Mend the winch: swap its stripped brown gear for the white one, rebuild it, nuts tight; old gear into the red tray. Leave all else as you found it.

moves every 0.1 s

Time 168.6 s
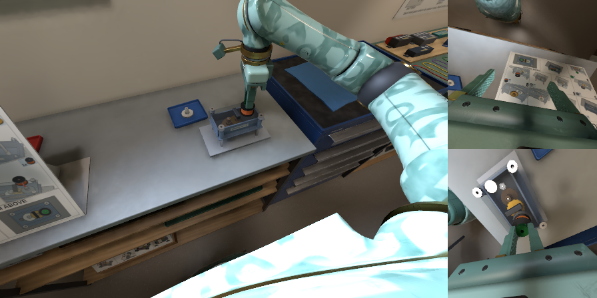C555 R511586348500600500491500600023e574554322 L387550271500600499406500465110e362517206 E479555

hold
hold
R500499499500525500511
R500499499500549500500
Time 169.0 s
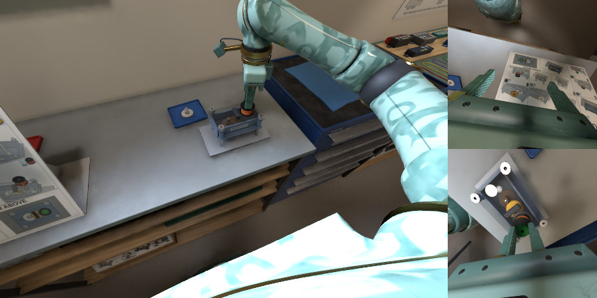C555 R511586348500600501504499600025e575553322 L387550271500600499406500465110e362517206 E479555

R500499499500560500500
R501499500500560500500
R501500500500560501500
R500500500500560501500
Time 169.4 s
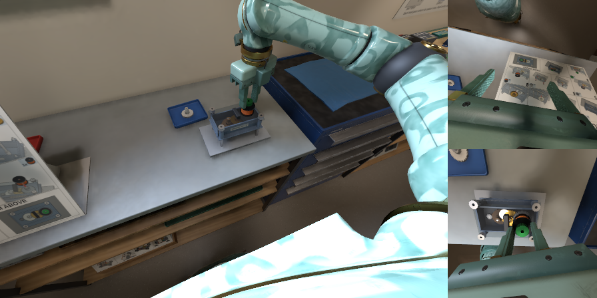C555 R511586348500600500586500551034e577546323 L387550271500600499406500465110e362517206 E479555

R500499500500560500500
R500499500500560500500
R500499499500560500500
R501499499500560500500
